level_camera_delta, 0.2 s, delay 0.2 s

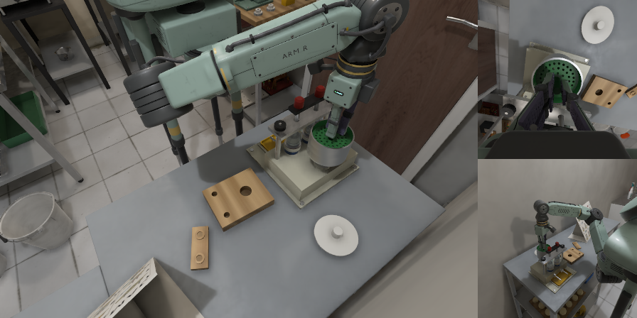R 189 417 407, 0 100 0, -66 0 -75, 11. Base. Camera 609, -4 78 62, 100 6 0

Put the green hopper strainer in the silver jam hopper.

R499534499500500500489 B500500500
